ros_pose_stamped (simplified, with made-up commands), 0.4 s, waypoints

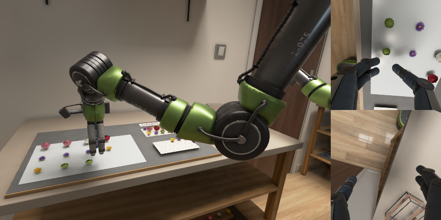R 559 -247 124, -1 0 -100, -42 91 0, 123, tips 0 -71 145, 12 70 146, -12 70 146. L 409 607 67, 0 -1 -100, 100 5 0, 25, tips 0 22 146, 12 -21 147, -12 -20 147. Base. Camera -140 607 337, 90 -35 -28, -35 -94 4
right_pose: {position: {x: 0.5589, y: -0.2465, z: 0.1237}, orientation: {x: 0.215, y: -0.977, z: -0.001, w: 0.003}}
right_gripper: {position: 0.1233}
right_thumb: {thumb_x: 0.0000, thumb_y: -0.0708, thumb_z: 0.1454}
right_index: {index_x: 0.0115, index_y: 0.0697, index_z: 0.1465}
right_middle: {middle_x: -0.0115, middle_y: 0.0697, middle_z: 0.1465}
left_pose: {position: {x: 0.4089, y: 0.6071, z: 0.0673}, orientation: {x: 0.690, y: 0.724, z: -0.003, w: 0.002}}
left_gripper: {position: 0.0251}
left_thumb: {thumb_x: 0.0000, thumb_y: 0.0218, thumb_z: 0.1460}
left_index: {index_x: 0.0115, index_y: -0.0207, index_z: 0.1469}
left_middle: {middle_x: -0.0115, middle_y: -0.0202, middle_z: 0.1466}
base: {forward: 0.0000, left: 0.0000, turn_left: 0.000}

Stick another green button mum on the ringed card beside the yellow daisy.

right_pose: {position: {x: 0.5589, y: -0.2465, z: 0.1237}, orientation: {x: 0.215, y: -0.977, z: -0.002, w: 0.002}}
right_gripper: {position: 0.1242}
right_thumb: {thumb_x: 0.0000, thumb_y: -0.0710, thumb_z: 0.1453}
right_index: {index_x: 0.0115, index_y: 0.0704, index_z: 0.1467}
right_middle: {middle_x: -0.0115, middle_y: 0.0704, middle_z: 0.1467}
left_pose: {position: {x: 0.4086, y: 0.6168, z: 0.0591}, orientation: {x: 0.690, y: 0.724, z: -0.002, w: 0.001}}
left_gripper: {position: 0.0246}
left_thumb: {thumb_x: 0.0000, thumb_y: 0.0211, thumb_z: 0.1454}
left_index: {index_x: 0.0115, index_y: -0.0211, index_z: 0.1469}
left_middle: {middle_x: -0.0115, middle_y: -0.0203, middle_z: 0.1465}
